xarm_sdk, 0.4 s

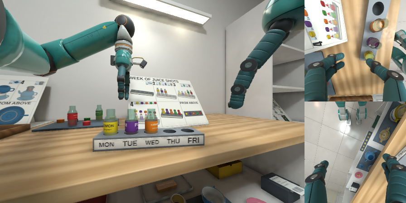R 372 14 130, 0 0 -100, 0 100 0, 126, tips 0 -75 146, 12 74 147, -12 74 147. L 334 393 148, -2 2 -100, -55 -83 -1, 52, tips 0 35 145, 12 -34 147, -12 -34 146. Base. Head 46 0. Camera 159 65 126, 70 72 0, 72 -70 0
right.set_servo_cartesian([372.0, 14.3, 129.6, 179.9, 0.1, -180.0])
right.set_gripper_position(850)
right.move_thumb(0.0, -74.9, 145.6)
right.move_index(11.5, 73.6, 146.7)
right.move_middle(-11.5, 73.6, 146.7)
left.set_servo_cartesian([333.5, 393.1, 148.4, -179.5, 1.6, -33.7])
left.set_gripper_position(348)
left.move_thumb(0.0, 34.7, 145.3)
left.move_index(11.5, -34.2, 146.8)
left.move_middle(-11.5, -33.8, 146.5)
base.move(0.0, 0.0, 0.0)
head.move(45.8, 0.0)

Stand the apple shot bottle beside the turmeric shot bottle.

right.set_servo_cartesian([371.4, 13.9, 129.7, 180.0, 0.1, -180.0])
left.set_servo_cartesian([314.6, 453.6, 149.7, -179.1, 1.7, -31.3])
left.move_thumb(0.0, 34.8, 145.2)
left.move_index(11.5, -33.8, 146.1)
left.move_middle(-11.5, -33.8, 146.4)
base.move(0.0, 0.1, 0.0)
